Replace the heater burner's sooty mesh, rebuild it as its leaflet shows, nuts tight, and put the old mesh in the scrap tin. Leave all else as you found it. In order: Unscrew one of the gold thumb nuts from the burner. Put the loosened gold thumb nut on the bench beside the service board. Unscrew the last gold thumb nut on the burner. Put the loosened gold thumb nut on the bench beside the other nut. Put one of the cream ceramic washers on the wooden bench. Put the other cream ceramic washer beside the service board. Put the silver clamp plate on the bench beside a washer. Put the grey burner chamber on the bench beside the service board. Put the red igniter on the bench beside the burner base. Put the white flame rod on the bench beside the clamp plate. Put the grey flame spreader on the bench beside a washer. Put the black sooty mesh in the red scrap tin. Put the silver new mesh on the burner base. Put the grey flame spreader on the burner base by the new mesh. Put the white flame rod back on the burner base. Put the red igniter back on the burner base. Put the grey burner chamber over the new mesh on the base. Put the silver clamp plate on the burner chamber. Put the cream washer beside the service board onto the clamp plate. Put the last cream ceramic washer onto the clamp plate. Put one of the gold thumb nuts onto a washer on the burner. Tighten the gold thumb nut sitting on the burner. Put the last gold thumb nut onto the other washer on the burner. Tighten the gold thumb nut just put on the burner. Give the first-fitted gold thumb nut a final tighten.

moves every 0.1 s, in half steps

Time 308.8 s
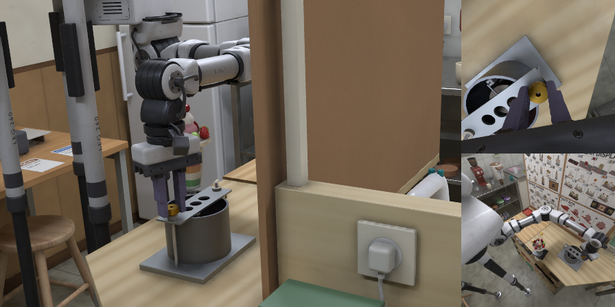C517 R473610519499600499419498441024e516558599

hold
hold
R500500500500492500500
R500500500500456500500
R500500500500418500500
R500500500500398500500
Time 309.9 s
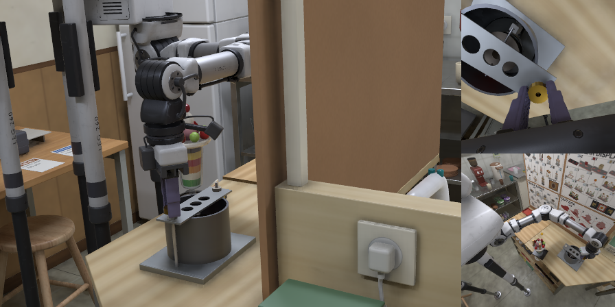C517 R473610519499600499540500408024e516555599

R500500498498392500500
R500500498498392500500
R500500498498392500500
R500500498498392500500
R500500498498392500500
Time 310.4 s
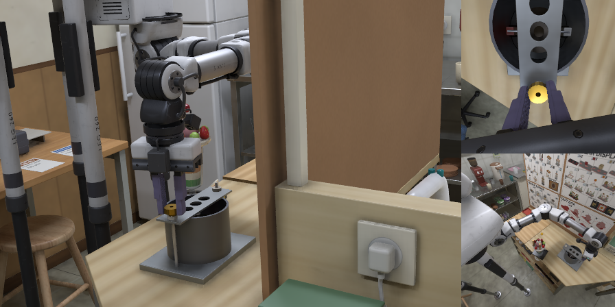C517 R473610520499600499598501481024e516553599

R500500498498392500500
R502500498498392500500e500498500
R502500498498392500500
R502500498498392500500
R502500498498392500500
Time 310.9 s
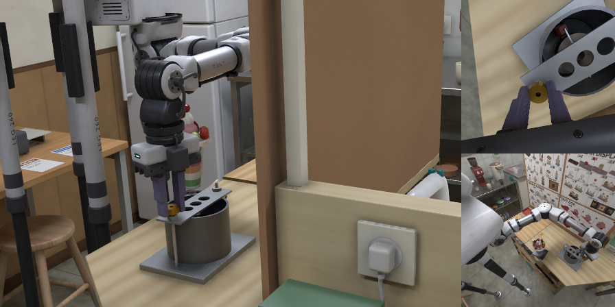C517 R473610519499600499571501570024e516552599

R502500498498392500500
R502500498498392500500
R502498498498392500500
R502498498498392500500
R502498498498392500500
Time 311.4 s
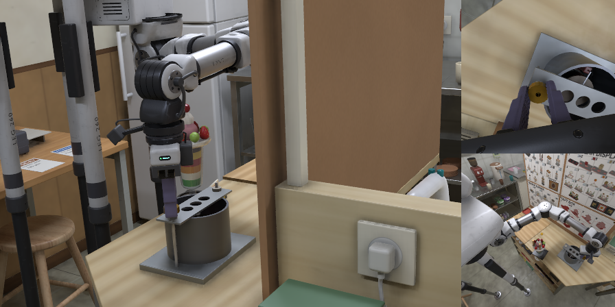C517 R473610519499600499483500598024e515549599

R502500498498398500500
R502500500498434500500
hold
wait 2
R502500500500500500510
R502500500500500500509
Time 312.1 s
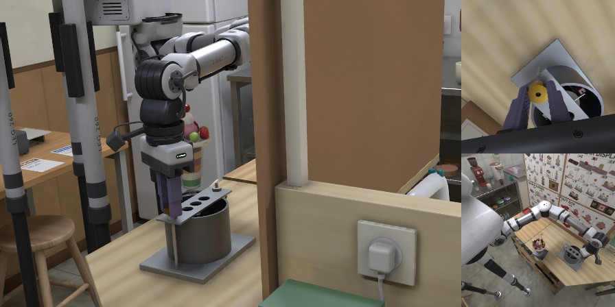C517 R473610519499600499447500585024e515547599

hold
hold
R500500500500524500500
R498500500500568500500
R500500500500604500500
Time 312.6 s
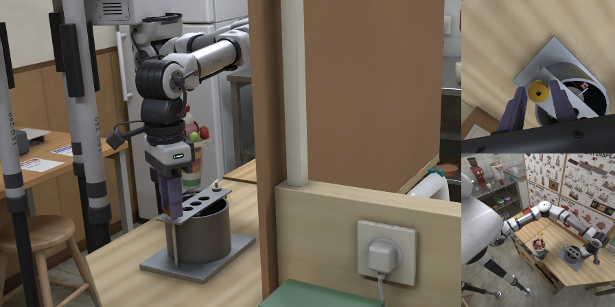C517 R473610519499600499465500594033e515547599

R500500500500616498500
R500500500500616498500
R498500500500616500500
R500500500500616500500
R502500500500616500500
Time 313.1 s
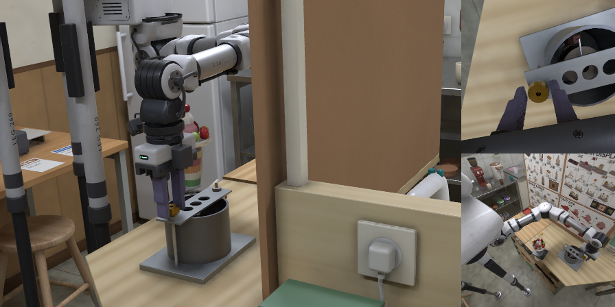C517 R473610519499600499555501583033e515550599

R500500500500616500500
R500500500500616500500
R500500500500616500500
R500500500500616500500
R500500500500616498500e502518498
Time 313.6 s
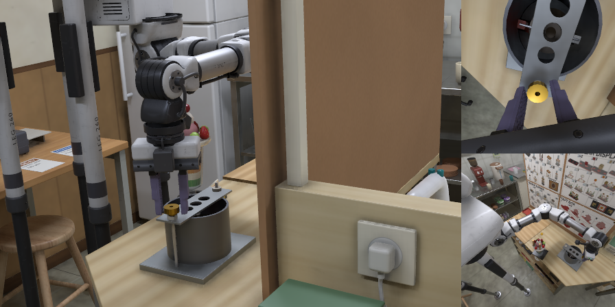C517 R473610519498600499599501484033e516553599

R500500500500618498500
R500502500500618500500
R500500498500616500500
R500500500500616500500
R500500500500616498500
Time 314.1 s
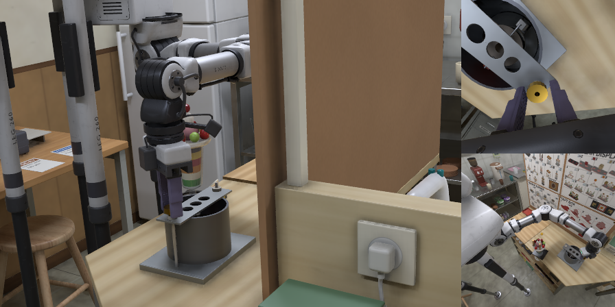C517 R473610519499600499536499407033e516556599

R500500500500616498500
R500500500502616500500
R500500500502616500500
R500500500500616500500
R498500500500618500500
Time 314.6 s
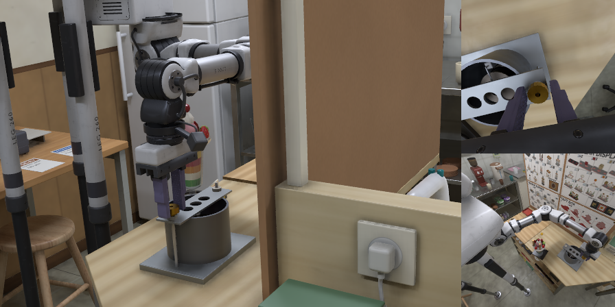C517 R473610519499600499437498422033e516557599

R500500500500618500500
R500500500500616498500
R500500500500616498500e500508500
R500500500500592500467
R500500500500550500500
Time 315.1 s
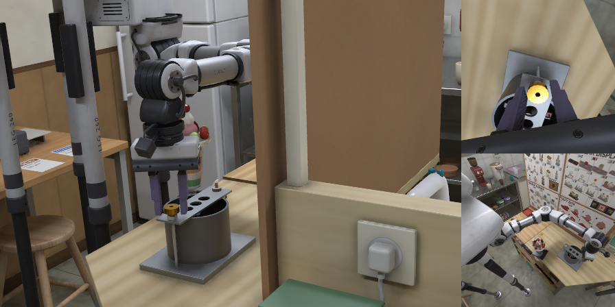C517 R473610519499600499400499510033e516559599

hold
R500500500
R500500500500500500500
hold
hold
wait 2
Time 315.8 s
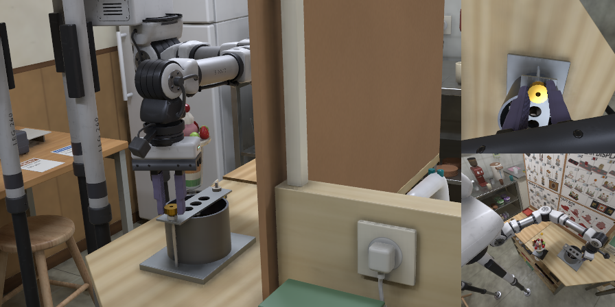C517 R473610519499600499401499517024e516559599

R500500500500454500500
R500500500500406500500
R500500500500384500500
R500500500500384502500
R500500500500384502500
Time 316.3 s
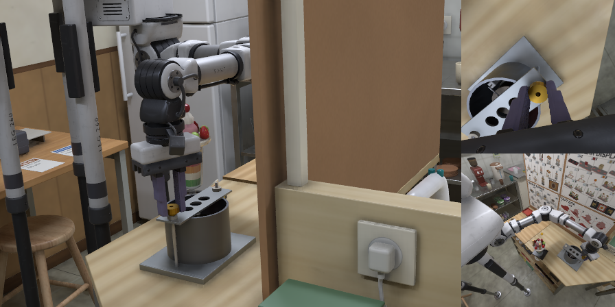C517 R473610519499600499422499438024e516557599

R500500500500384502500
R500500500498384502500
R500500498498382502500e502500502
R500500498498382502500
R500500498498384500500
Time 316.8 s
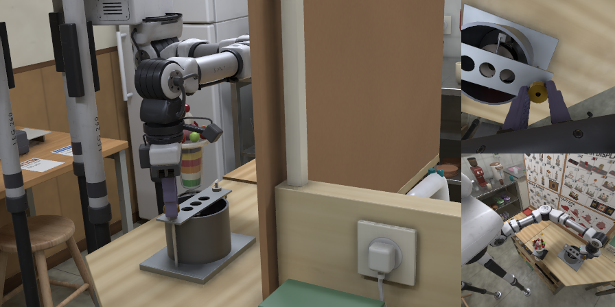C517 R473610519499600499515500401024e516556599

R500500498498384500500
R500500498498382500500
R500500498498382500500
R500500498498384500500
R500500498498384500500
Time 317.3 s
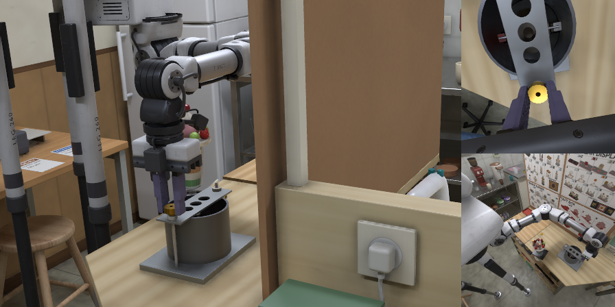C517 R473610519499600500593501463024e516554599

R500500498498384500500
R500500498498382500500
R502500498498382500500
R502500498498384500500
R502500498498384500500e500494500
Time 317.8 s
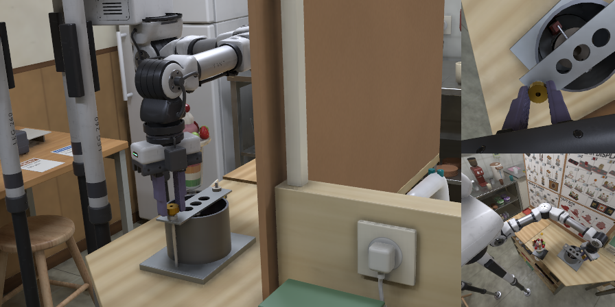C517 R473610519498600500579501562024e515551599

R502500498498382500500
R502500498498382500500
R502500498498384498500
R502500498498384498500
R502500498498382500500
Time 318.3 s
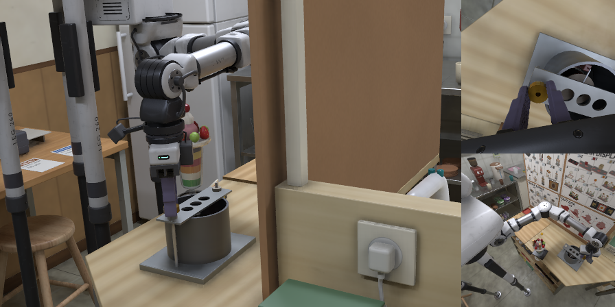C517 R473610519499600499486501599024e515549599

R502500498500390500510
R502500500500430500509
R502500500498472500500
hold
hold
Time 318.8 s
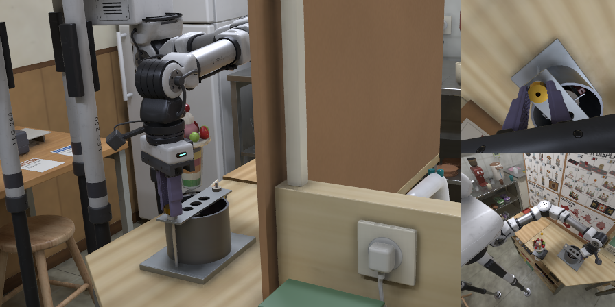C517 R473610519498600499446500584024e515547599

hold
hold
hold
R500500500500508500500
R500500500500546500500
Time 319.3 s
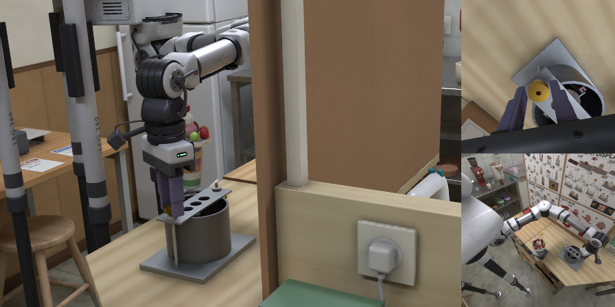C517 R473610519499600499451500587033e515547600

R500500500500588498500
R500500500500612498500
R500500500500616500500
R500500500500616500500
R500500500500616498500
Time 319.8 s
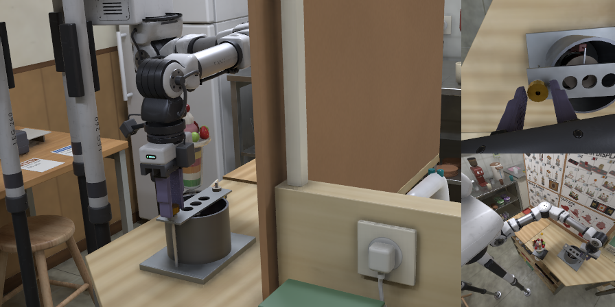C517 R473610519499600499546502589033e516549599

R498500500500618498500e502518498
R498500498500618500500
R500500500500616500500
R502500500500616500500
R500500500500616498500
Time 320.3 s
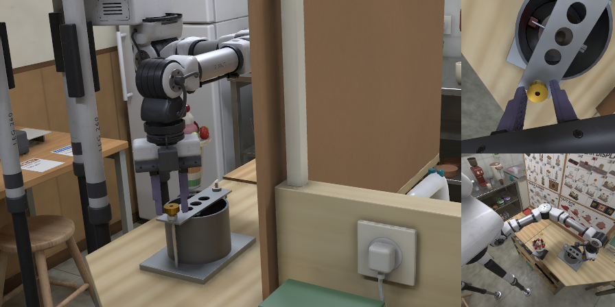C517 R473610519498600499600502505033e516553599

R500500500500616498500
R498500500500616498500
R500500500502616500500
R500502500502616500500
R500502500500616500500
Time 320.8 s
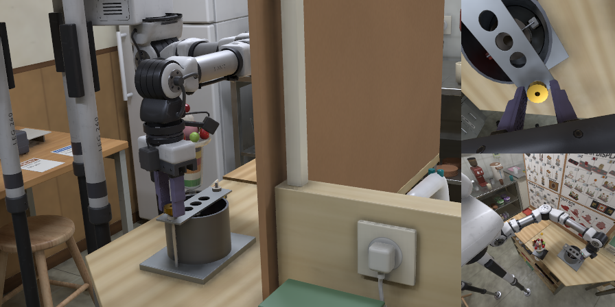C517 R473610519499600499554500416033e516555599

R500500500500616500500
R500498500500616500500
R500500500500616498500
R500500500500616498500
R500500500500618500500e499514496
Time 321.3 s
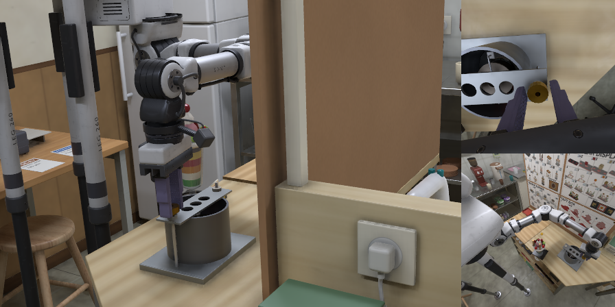C517 R473609519499600499455498411033e516556599

R500500500502618500500
R500502500500616500500
R500500500500616498500
R500500500500616498500
R500500500500610498467
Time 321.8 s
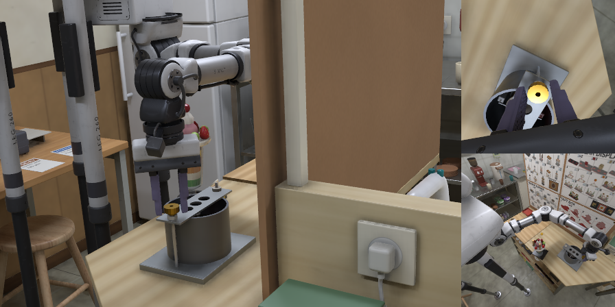C517 R473610519499600499400499494033e516558599

R500500500500572500500
R500500500500530500500
hold
hold
R500500500500500500500
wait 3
R500500500500454500500
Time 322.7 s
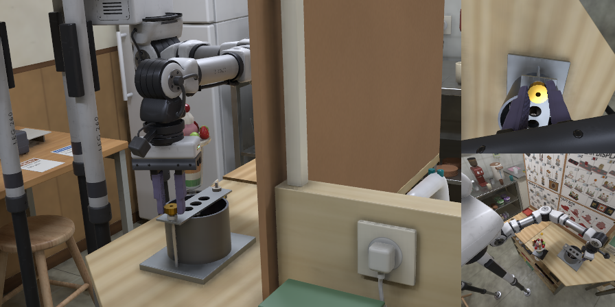C517 R473610519499600499401499517024e516558599

R500500500500408500500
R500500500500384500500
R500500500500384502500
R500500500500384502500
R500500500500384502500e500500500
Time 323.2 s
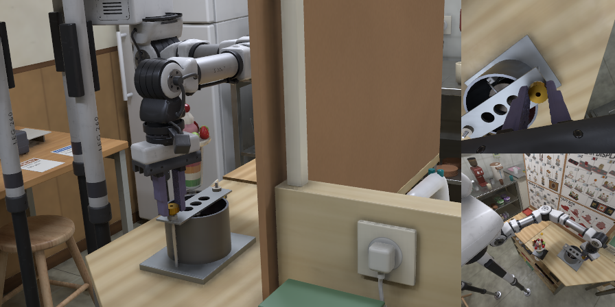C517 R473610519499600499428499430024e516557599

R500500500500382502500
R500500500498382502500
R500500498498382502500
R500500498498384502500
R500500498498384500500
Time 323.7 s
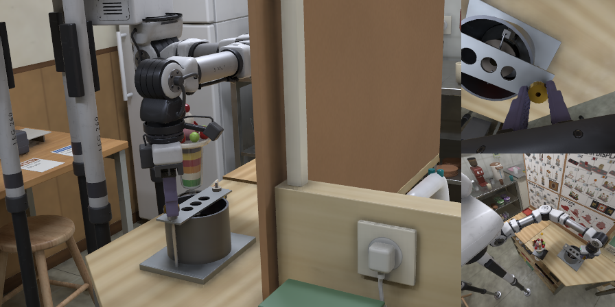C517 R473610519499600500525500403024e516556599

R500500498498384500500
R500500498498382500500
R500500498498382500500
R500500498498384500500
R500500498498384500500e503498504
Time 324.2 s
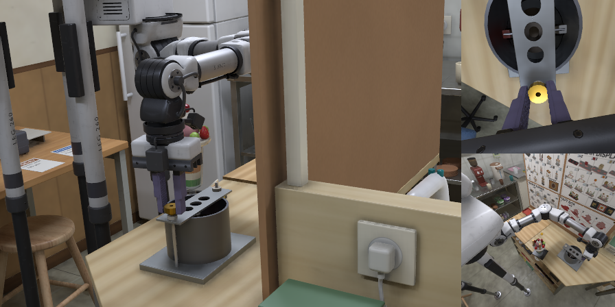C517 R473610520499600500596501473024e516553599

R500500498498382500500
R502500498498382500500
R502500498498384500500
R502500498498384500500
R502500498498382500500
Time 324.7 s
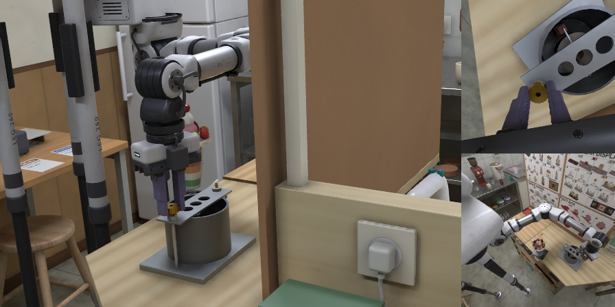C517 R473609519498600500572501570024e516552599

R502500498498382500500
R502500498498384500500
R502500498500384500500
R502500498500382500500
R502500500500390500510
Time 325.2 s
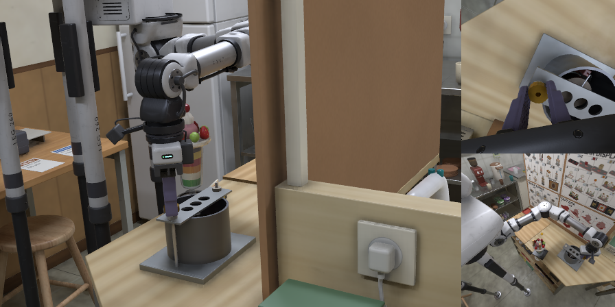C517 R473609519498600499475500597024e515548599

R502500500500430500509
R502500500500472498500
hold
R500500500500508500500
R500500500500548500500
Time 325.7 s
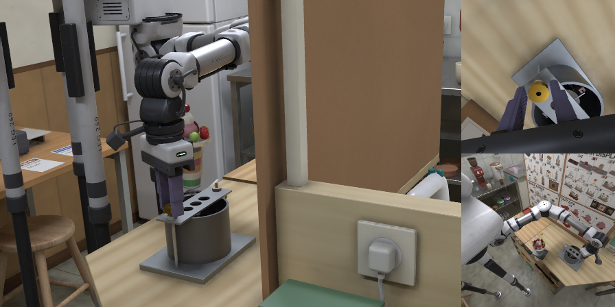C517 R473609519499600499448500585033e515547599

R500500500500590500500
R500500500500612500500
R500500500500616500500
R500500500500616500500
R500500500500616500500e504520499
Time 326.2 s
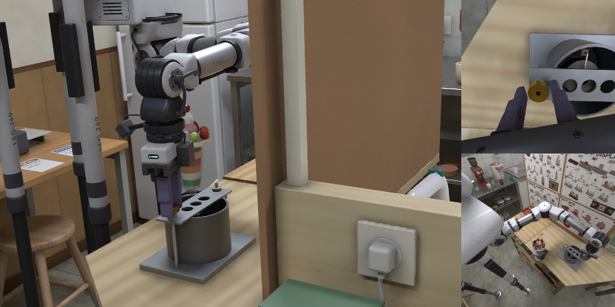C517 R473609519499600499537502593033e515550599

R500500500500616498500
R500500500500616498500
R500502500500616500500
R500500500500616500500
R500500500500616500500
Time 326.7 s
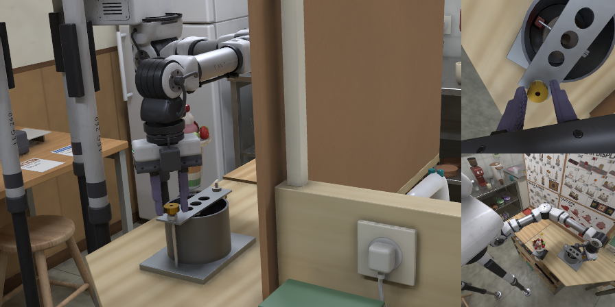C517 R473609519499600499599502515033e516553599

R500500500500616498500
R500500500500616498500
R500500500500618500500
R500500500502618500500
R500500500502616500500
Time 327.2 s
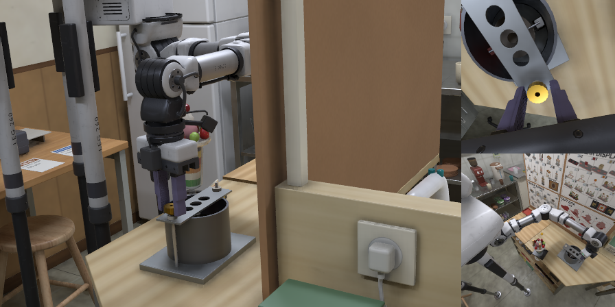C517 R473609519499600499563500422033e516555599

R498500500500616500500
R500500500500616500500
R500500500500616498500
R500500500500616498500e500510498
R500500500500616500500
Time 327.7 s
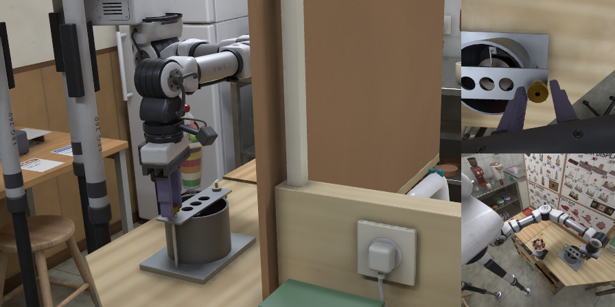C517 R473609519499600499464498407033e516556599

R500500500500616500500
R500500500500616500500
R500500500500616498500
R500500500502616498500
R500500500502610498467
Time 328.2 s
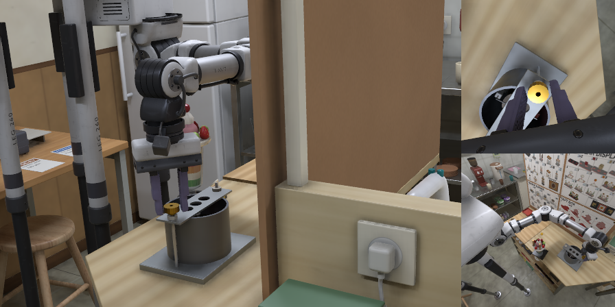C517 R473609519499600499401499484033e516558599

R500500500500572500500
R500500500500532500500
hold
hold
hold
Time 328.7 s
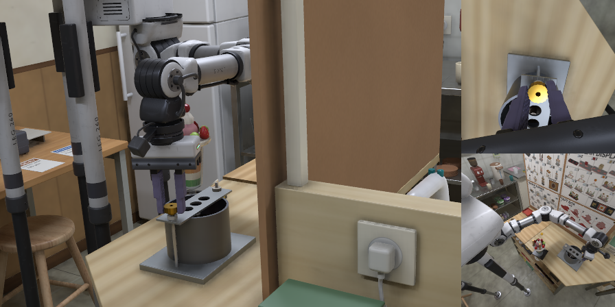C517 R473609519499600499401499517025e516558598

hold
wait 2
R500500500500454500500
R500500500500406500500e500502500
R500500500500384500500
R500500500498384500500
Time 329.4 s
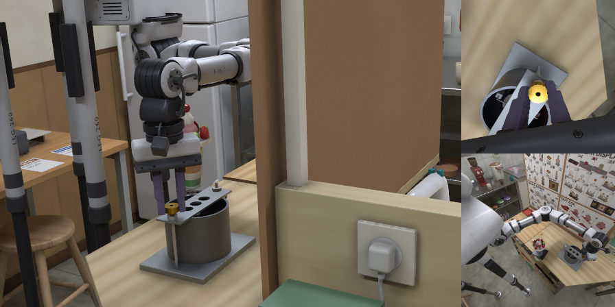C517 R473609519499600499406499465024e516558598

R500500500498384500500
R500500500498384502500
R500500500498382502500
R500500498500382502500
R500500498498384502500
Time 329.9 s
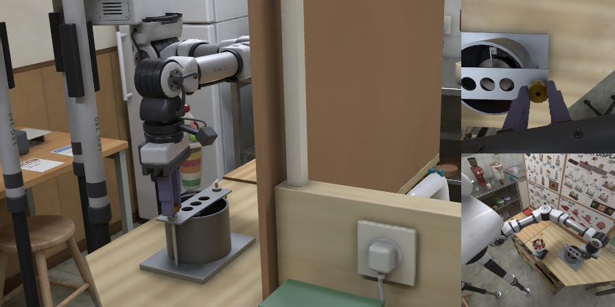C517 R473609519499600500483499401024e516556598

R500500498498384500500
R500500498498382500500
R500500498498382500500
R500500498498384500500
R500500498498384500500
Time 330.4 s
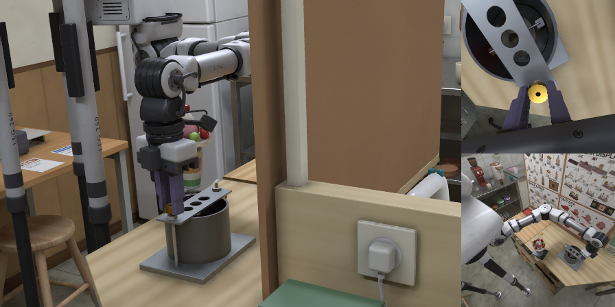C517 R473609519499600499577501436024e516554599

R500500498498384500500e503498504
R500500498498382500500
R500500498498382500500
R502500498498384500500
R502500498498384500500
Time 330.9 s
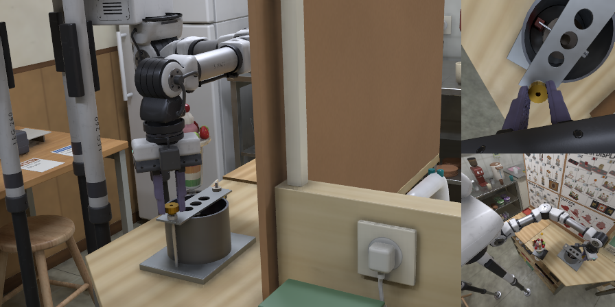C517 R473609519499600500594502535024e516553599

R502500498498382500500
R502500498498382500500
R502500498498384500500
R502500498498384500500
R502500498500382500500
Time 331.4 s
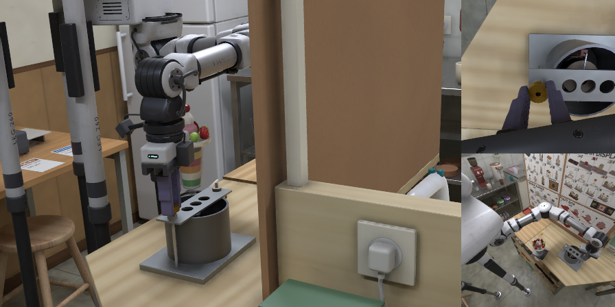C517 R473609519498600499517501599024e515549599

R502500498500382500500
R502500498498390500510
R502500500500430500509
R502500500500472500500
hold
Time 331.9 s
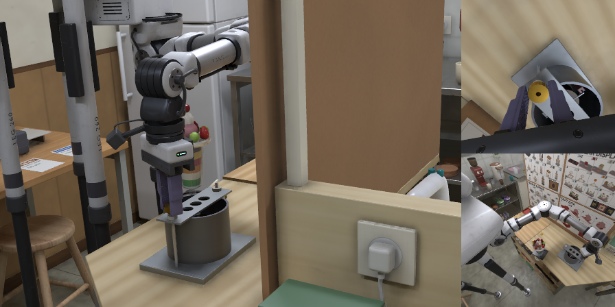C517 R473609519498600499446500584034e515547599

R500500500500508500500
R500500500500546498500
R500500500500586498500
R500502500500606500500
R500500500500610500500
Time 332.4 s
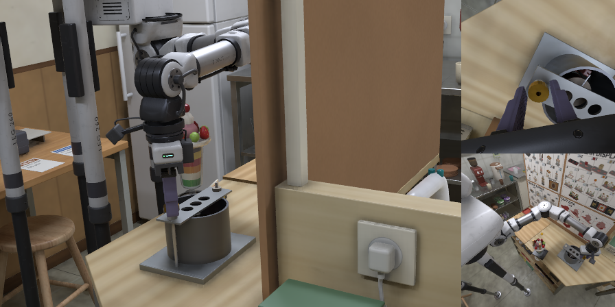C517 R473609519499600499493501600033e515548599

R500500500500612500500e504518499
R500500500500612500500
R500500500500610500500
R500500500500610500500
R500502500500612498500
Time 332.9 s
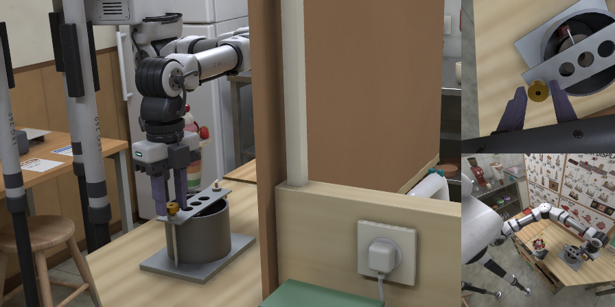C517 R473609519498600499580502560033e516552599

R500500500500612498500
R498500500500612500500
R500500500500610500500
R502500500500610500500
R500500500500612500500
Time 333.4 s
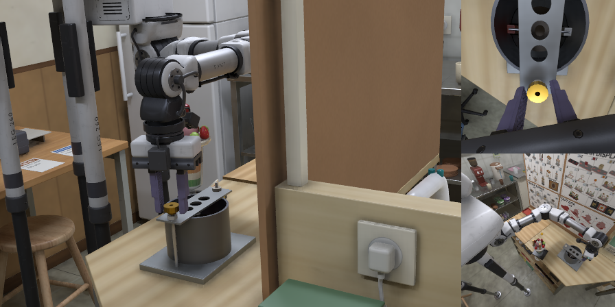C517 R473609519499600499594501465033e516554599

R500500500500612500500
R500500500500610498500e499514496
R500500500500610498500
R498500500500612500500
R500500500500612500500
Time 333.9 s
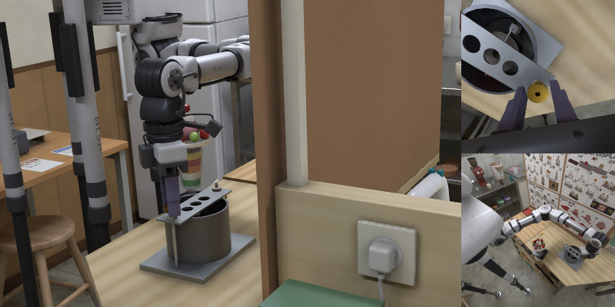C517 R473609519499600499531499405033e516556599

R500500500502610500500
R500500500502610498500
R500500500500612500500
R500500500500612500500
R500500500500610500500
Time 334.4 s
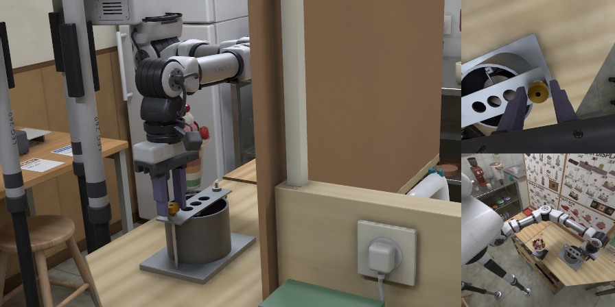C517 R473609519499600499430498429033e516557599

R500500500500610498500
R500500500500604498467
R500500500500570500500
R500500500500530500500
hold
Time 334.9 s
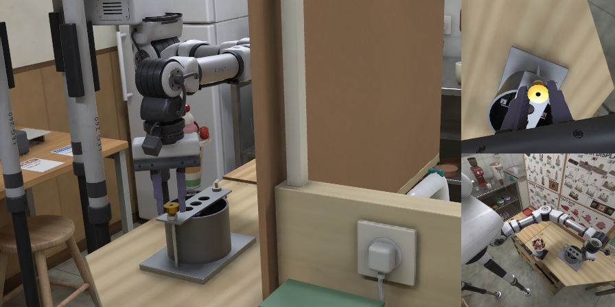C517 R473609519499600499400498492026e516558599

hold
R500500500500500500500
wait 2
R500500500500456500500
R500500500500412500500e500504500
R500500500500390500500
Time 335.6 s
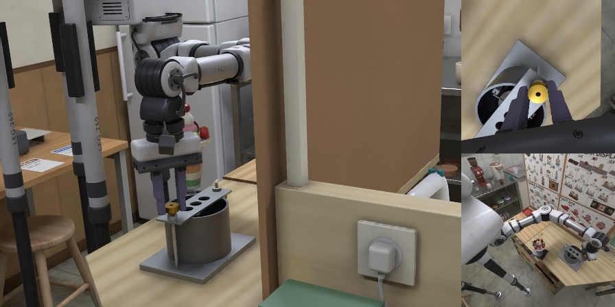C517 R473609519499600499411498454026e516558599

R500500500500388500500
R500498500500388502500
R500498500500388502500
R500498500500388500500
R500498498500388500500
